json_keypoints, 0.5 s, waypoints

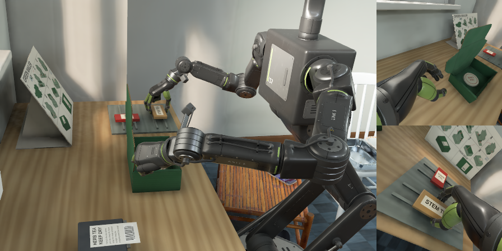R 404 -448 39, -1 1 -100, 100 1 -1, 51, tips 15 13 124, 23 80 125, 6 79 125, -10 41 57, -21 40 52. L 530 217 174, -23 -60 -77, -93 36 0, 28, tips 15 -25 125, 24 -68 125, 6 -69 126, -10 -40 66, -21 -39 60. Base. Camera 699 1161 739, -24 -87 -42, -97 23 7
{"right": {"points": [404.4, -449.0, 158.8, 368.2, -448.5, 39.0, 439.0, -447.9, 38.5], "thumb": [15.1, 13.5, 124.5], "index": [23.1, 79.5, 125.4], "middle": [5.7, 79.0, 125.4], "ring": [-9.6, 40.6, 57.4], "little": [-21.3, 39.7, 52.5]}, "left": {"points": [557.7, 288.0, 266.4, 507.5, 225.3, 174.1, 552.3, 207.8, 174.2], "thumb": [15.0, -25.3, 124.8], "index": [23.7, -68.2, 125.2], "middle": [6.3, -68.6, 125.7], "ring": [-9.9, -40.3, 66.1], "little": [-21.1, -38.9, 59.8]}, "base": [0.0, 0.0, 0.000]}

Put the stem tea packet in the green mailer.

{"right": {"points": [417.5, -393.8, 232.0, 389.2, -393.0, 112.1, 444.9, -393.0, 111.9], "thumb": [16.1, 47.3, 116.5], "index": [22.1, 64.6, 123.4], "middle": [6.0, 60.1, 120.5], "ring": [-10.2, 43.2, 55.7], "little": [-21.6, 41.7, 50.6]}, "left": {"points": [557.7, 287.9, 266.5, 507.4, 225.3, 174.1, 552.6, 207.6, 174.2], "thumb": [15.1, -25.2, 124.8], "index": [23.7, -68.8, 125.9], "middle": [6.3, -68.7, 125.7], "ring": [-10.0, -40.3, 65.6], "little": [-20.9, -38.8, 59.9]}}
